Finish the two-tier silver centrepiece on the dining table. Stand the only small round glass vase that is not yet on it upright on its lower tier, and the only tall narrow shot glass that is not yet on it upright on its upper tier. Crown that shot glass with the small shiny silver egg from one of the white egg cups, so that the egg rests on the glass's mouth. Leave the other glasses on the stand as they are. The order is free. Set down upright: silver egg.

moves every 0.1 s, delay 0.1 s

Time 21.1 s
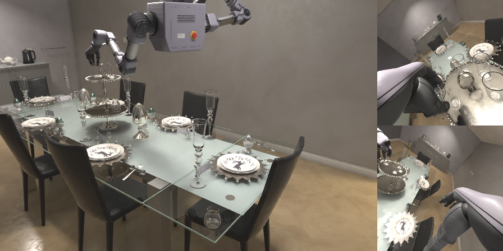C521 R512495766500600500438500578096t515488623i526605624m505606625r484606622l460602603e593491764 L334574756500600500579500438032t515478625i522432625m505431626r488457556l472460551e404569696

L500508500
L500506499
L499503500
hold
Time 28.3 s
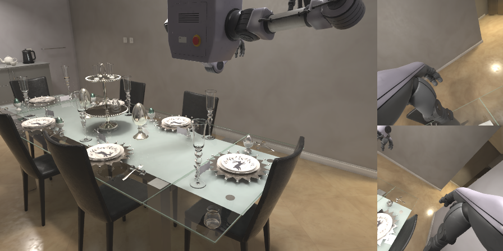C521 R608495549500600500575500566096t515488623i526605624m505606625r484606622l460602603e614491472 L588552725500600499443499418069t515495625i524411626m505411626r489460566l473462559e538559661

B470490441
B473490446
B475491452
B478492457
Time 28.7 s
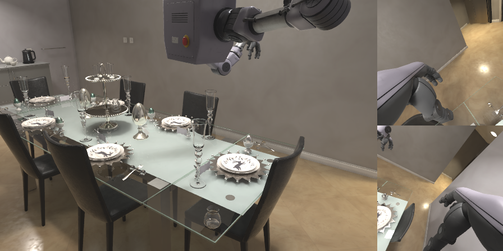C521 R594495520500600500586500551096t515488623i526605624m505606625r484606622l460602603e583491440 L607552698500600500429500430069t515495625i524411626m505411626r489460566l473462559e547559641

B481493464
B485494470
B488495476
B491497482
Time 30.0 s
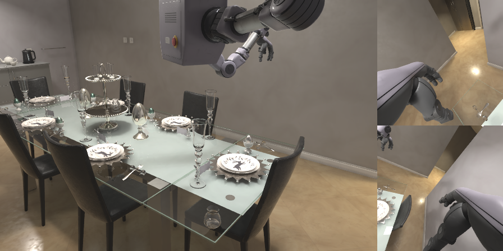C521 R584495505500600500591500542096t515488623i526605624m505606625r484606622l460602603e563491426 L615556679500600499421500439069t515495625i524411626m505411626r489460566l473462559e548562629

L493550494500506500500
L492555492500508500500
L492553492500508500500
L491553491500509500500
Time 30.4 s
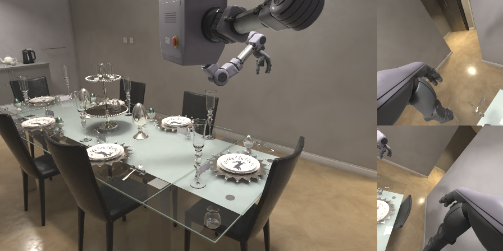C521 R584495504500600500591500542096t515488623i526605624m505606625r484606622l460602603e563491426 L613576676500600500415500447069t515495625i524411626m505411626r489460566l473462559e536573624

L490552491500509499500
L489554491500509499500
L488554490500509500500
L488552489500509500500
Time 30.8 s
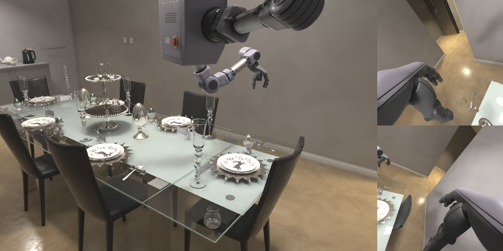C521 R584495504500600500591500542096t515488623i526605624m505606625r484606622l460602603e563491426 L608598672500600500409500458069t515496625i524411626m505411626r489460566l473462559e523581621

L488551489500509500500
L487553488500510500500
L488552489500509499500
L488551489500509499500
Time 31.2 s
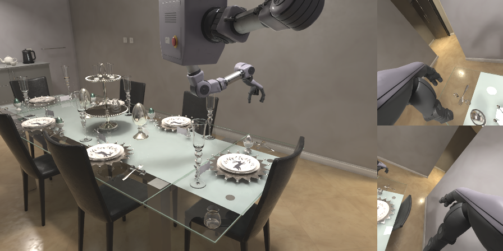C521 R584495504500600500591500542096t515488623i526605624m505606625r484606622l460602603e563491426 L604617668499600500405499469069t515496625i524411626m505411626r489460566l473462559e516584618

L488551489500508500500
L490553490500508500500
L491553492500507500500
L494552495500506500500
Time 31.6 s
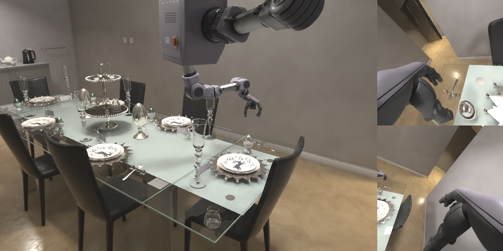C521 R584495504500600500591500542096t515488623i526605624m505606625r484606622l460602603e563491426 L599641663500600500402500482069t515496625i524411626m505411626r489460566l473462559e508587617

L496551497500505500500
L499542499
L500530500
L500515499
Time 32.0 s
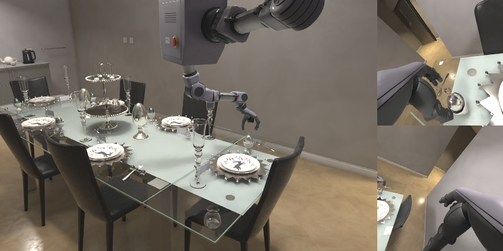C521 R584495504500600500591500542096t515488623i526605624m505606625r484606622l460602603e563491426 L597659663499600499401499488069t515496625i524411626m505411626r489460566l473462559e510586619

L500505500
hold
L500500500
L500502500i500501500m500502500
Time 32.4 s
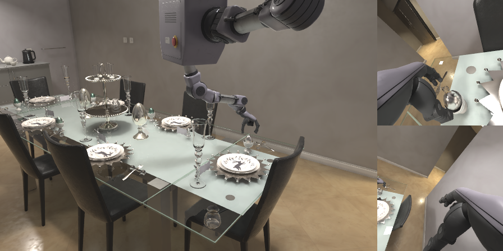C521 R584495504500600500591500542096t515488623i526605624m505606625r484606622l460602603e563491426 L597663663500600500401500488069t515496625i524411626m505411626r489460566l473462559e511586619

L500512500t500501500i500499500m500500499
L501521500501500499500t500496500i500502500m500502499r500500499
L501524500t500500499i500501500r500500501
L500521500t500497500i500504500m500505500
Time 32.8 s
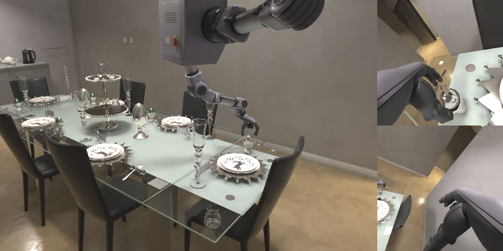C521 R584495504500600500591500542096t515488623i526605624m505606625r484606622l460602603e563491426 L598669662500600500401500488067t515494625i524412626m505412625r489460565l473462559e513585620

L500517501t500496500i500504500r500500501
L500513500t500495500i500504500m500505500
Lt500496500i500504500m500505500
L500502500t500496500i500504500m500505500
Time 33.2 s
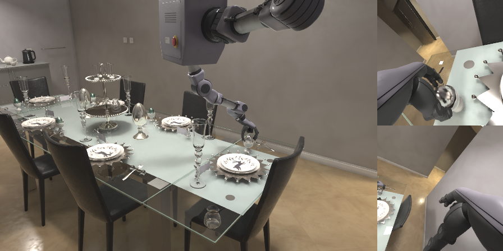C521 R584495504500600500591500542096t515488623i526605624m505606625r484606622l460602603e563491426 L598675663501600500401501488058t515490624i524416626m505418625r489460566l473462559e518583622

Lt500496500i500505500m500505500
Lt500496500i500505500m500505500
Lt500496500i500505500m500505500
Lt500496500i500505500m500504500
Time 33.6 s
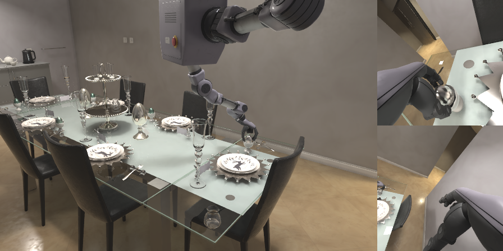C521 R584495504500600500591500542096t515488623i526605624m505606625r484606622l460602603e563491426 L598675663501600500401501488048t515486624i523422626m505424625r489460566l473462559e518583622

Lt500496500i499505500m500504500
Lt500496500i499506500m500504500
Lt499500500i499506500m500501500
Lt500498500i500501500
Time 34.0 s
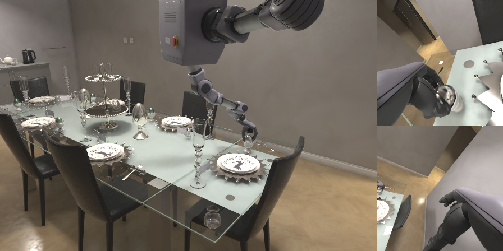C521 R584495504500600500591500542096t515488623i526605624m505606625r484606622l460602603e563491426 L598675663501600501401501488041t515484625i523428626m505428625r489460566l473462559e518583622

Lt500492499i500502499m500502499r500500498l500500499
L500496500t501487498i500503499m500504499r500500497l500500497
L500491500t501491499m500503499
L500486500t501491499i500505499m500505499r500500497
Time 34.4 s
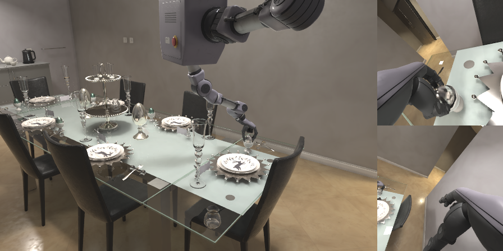C521 R584495504500600500591500542096t515488623i526605624m505606625r484606622l460602603e563491426 L598674663501600501401501488040t515482624i523427625m505428625r489460564l473462557e518583622

L500482499499500501500i500506499r500500497l500500498
L500474500l500500498
L501465501t501490499r500500497l500500498
L499457504500496500500t501489498l500499498
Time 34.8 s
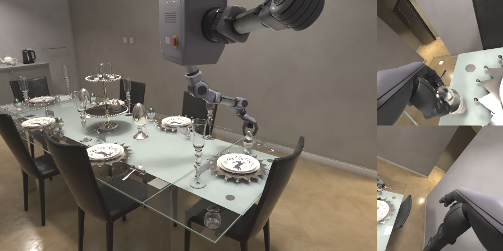C521 R584495504500600500591500542096t515488623i526605624m505606625r484606622l460602603e563491426 L598663663500600500401500488040t515483625i523428625m505428625r489460561l473462554e512586619

L498450509500491500500t501488498m500505499r500499497l500499498
L497448516500488500500t501487498i499506499r500499497l500499498
L496448523500486500500l500499498
L495451529499485500500m500506498r500499498
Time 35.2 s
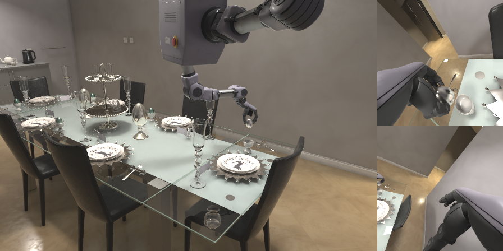C521 R584495504500600500591500542096t515488623i526605624m505606625r484606622l460602603e563491426 L597642669500600500404500472039t515482624i523428625m505428625r488459557l472461552e507587618

L494454532499484501500l500499499
L494456535500483501500
L493456537501482500500
L493457538501482500500
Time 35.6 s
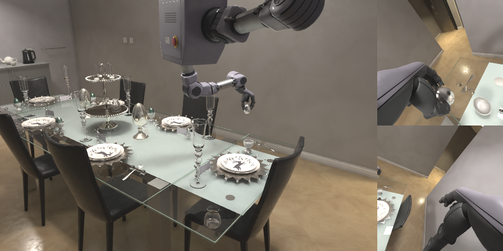C521 R584495504500600500591500542096t515488623i526605624m505606625r484606622l460602603e563491426 L594624682500600500413500450039t515482624i523428625m505428625r488458556l472460551e506586626

L493458538500482500500
L493458539500481500500
L493459538500480501500
L493458537500480501500
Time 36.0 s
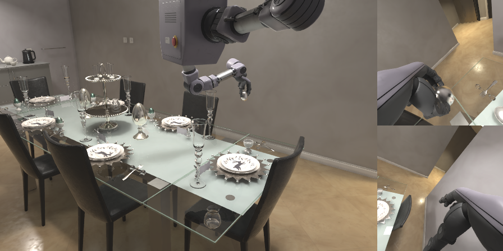C521 R584495504500600500591500542096t515488623i526605624m505606625r484606622l460602603e563491426 L591607698500600499430500429039t515482624i523428625m505428625r488458556l472460551e509582637

L493457537500481501500
L492456537500481500500
L494455536501481500500
L494456534501482501500
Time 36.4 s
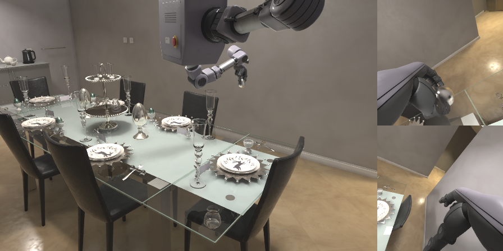C521 R584495504500600500591500542096t515488623i526605624m505606625r484606622l460602603e563491426 L588589713500600499451499413039t515482624i523428625m505428625r488458556l472460551e515574649

L494454533500482501500
L494454531500484501500
L494452530500485500500
L495451529501486500500
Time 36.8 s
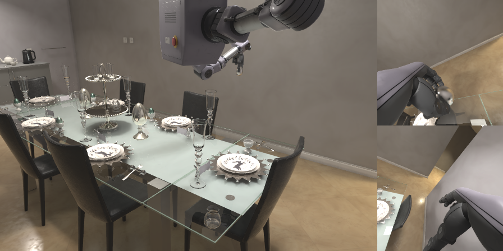C521 R584495504500600500591500542096t515488623i526605624m505606625r484606622l460602603e563491426 L586570726500600499474499404039t515482624i523428625m505428625r488458556l472460551e525563659

L495452527501487500500
L496458521500489501500
L497466517500492501500
L498482509
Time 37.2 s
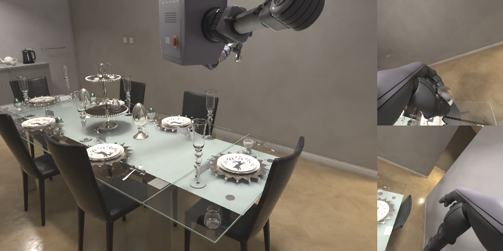C521 R584495504500600500591500542096t515488623i526605624m505606625r484606622l460602603e563491426 L584553735500600499489499401039t515482624i523428625m505428625r488458556l472460551e533550665

L499493503
Lt502488498r500499500
hold
hold
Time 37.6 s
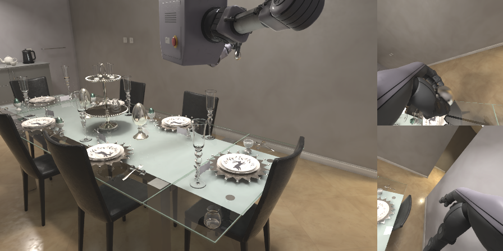C521 R584495504500600500591500542096t515488623i526605624m505606625r484606622l460602603e563491426 L584551736499600499490499401039t516482624i523428625m505428625r488457556l472460551e533549666

hold
B499502502
B495507508
B489514517
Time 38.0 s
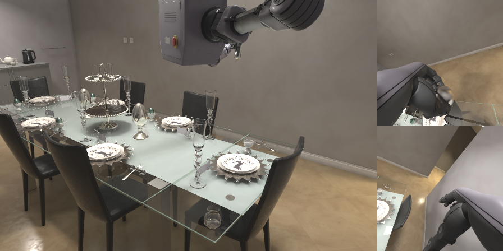C521 R583495506500600500591500542096t515488623i526605624m505606625r484606622l460602603e563491427 L582551737500600499491499400039t516482624i523428625m505428625r488457556l472460551e532549666

L499500501 B482522527
B476529537
B471536545
B466542553
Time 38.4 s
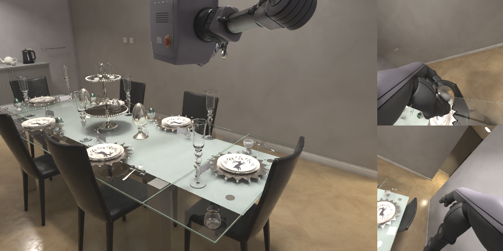C521 R575495520500600500586500551096t515488623i526605624m505606625r484606622l460602603e562491440 L551551750499600499500499400039t516482624i523428625m505428625r488457556l472460551e508549675

B461547558
B458549562
B454553567
B454554569
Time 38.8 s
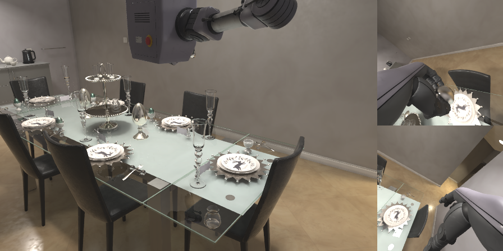C521 R558496541500600500577500563096t515488623i526605624m505606625r484606622l460602603e559491456 L499551765500600499516499401039t516482624i523428625m505428625r488457556l472460551e475549683

B453555570
B452555572
B454553568
B455552567
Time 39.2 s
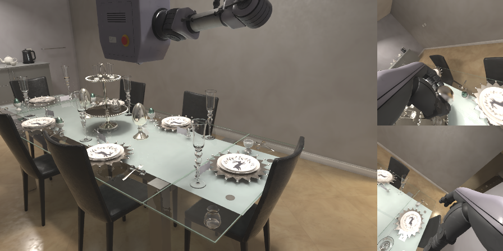C521 R532495563500600500563500578096t515488623i526605624m505606625r484606622l460602603e549491481 L430551771500600499535499406039t516482624i523428625m505428625r488457556l472460551e422549686

B458549562
B462545557
B466540551
Lt500488498 B472534543
